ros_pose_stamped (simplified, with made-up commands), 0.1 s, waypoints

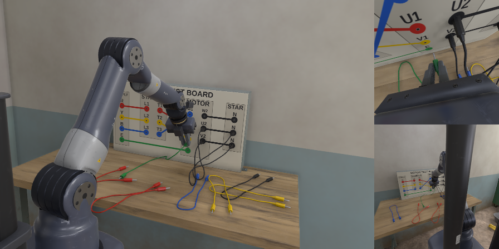R 672 -87 121, 50 -9 -86, 0 -99 11, 12. Base. Camera -459 -458 503, 92 30 -25, 32 -94 5
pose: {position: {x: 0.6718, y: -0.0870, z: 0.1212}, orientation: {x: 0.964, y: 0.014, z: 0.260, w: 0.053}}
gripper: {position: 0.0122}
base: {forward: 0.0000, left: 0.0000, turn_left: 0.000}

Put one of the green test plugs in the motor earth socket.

pose: {position: {x: 0.6886, y: -0.0746, z: 0.0736}, orientation: {x: 0.964, y: 0.011, z: 0.260, w: 0.053}}
gripper: {position: 0.0000}
base: {forward: 0.0005, left: -0.0001, turn_left: 0.001}
